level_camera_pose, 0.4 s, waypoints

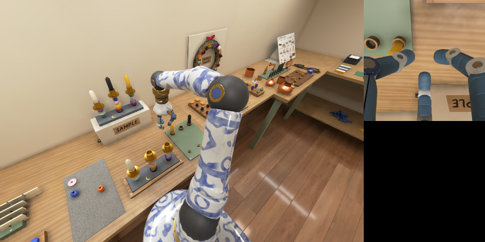R -91 528 530, -1 100 -1, -99 -1 -13, 29, tips 0 -22 146, 19 11 147, -19 11 147. Base. Camera 682, 0 69 72, 100 0 0
R477632383499600499401499487029t500500500i500500500m500500500 B500500500

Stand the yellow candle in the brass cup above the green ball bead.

R485638398500600500401500487028
